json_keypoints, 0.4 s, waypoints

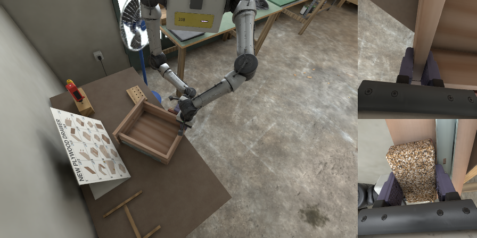R 454 -54 867, 90 -44 0, -1 -2 -100, 54. L 543 -5 873, 0 -2 -100, -42 -91 2, 16. Base. Camera 1019 -53 1700, -53 1 -85, -5 100 5
{"right": {"points": [346.3, -1.9, 867.7, 454.7, -53.7, 904.3, 453.7, -55.0, 830.3]}, "left": {"points": [543.9, -2.9, 992.5, 535.8, -21.4, 872.9, 551.1, 11.3, 872.2]}, "base": [0.0, 0.0, 0.000]}

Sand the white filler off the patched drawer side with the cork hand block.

{"right": {"points": [329.0, -59.8, 871.5, 438.8, -108.9, 902.9, 437.8, -109.9, 838.5]}, "left": {"points": [538.2, -3.2, 992.3, 532.8, -13.6, 872.4, 541.9, 4.2, 872.1]}, "base": [0.2, 0.1, 0.000]}
